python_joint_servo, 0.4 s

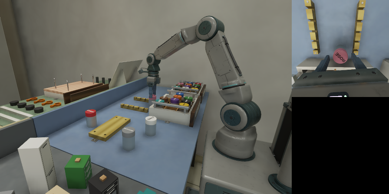R joints 34 24 13 96 -6 60 -25, 523 -211 83, 0 0 -100, 9 -100 0, 70. Torso joints 367. Base. Camera 181 673 363, 38 -87 -30, -91 -41 2
arm.servo_j([0.596, 0.421, 0.219, 1.684, -0.102, 1.048, -0.431])
arm.gripper.move(0.070)
torso.move(0.367)
base.move(0.000, 0.000, 0.000)

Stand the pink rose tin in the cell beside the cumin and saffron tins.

arm.servo_j([0.592, 0.438, 0.215, 1.707, -0.107, 1.006, -0.427])
